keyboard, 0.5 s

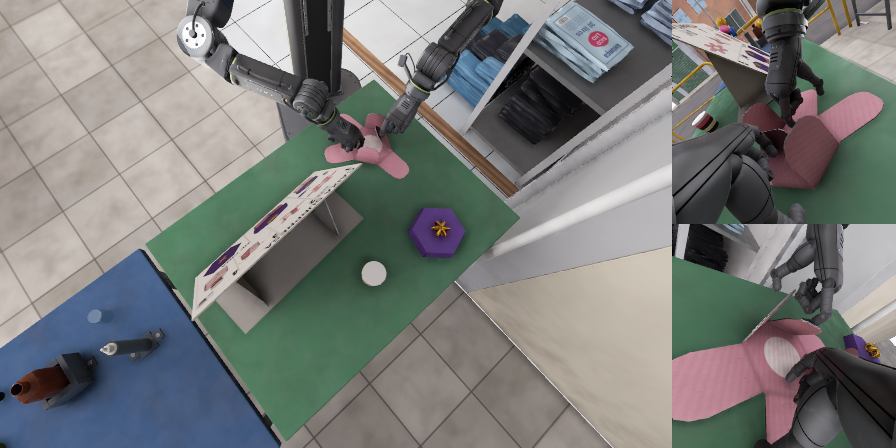R 46 840 497, -3 100 1, 97 3 -26, 45, tips 13 0 101, 13 79 102, 5 36 62, -8 34 55, -18 33 50. L 171 810 535, -6 100 5, 61 0 79, 36, tips 13 -8 93, 12 -77 93, 5 -36 62, -8 -34 56, -18 -33 50. Base. Camera 1652, 2 96 29, 100 -2 0

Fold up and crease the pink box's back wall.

R> r10 w1 e3 x9 thumb 0 5 -6 index -2 8 -7 L> d9 f26 w3 e4 l3 z11 thumb 0 4 5 index 1 -4 9
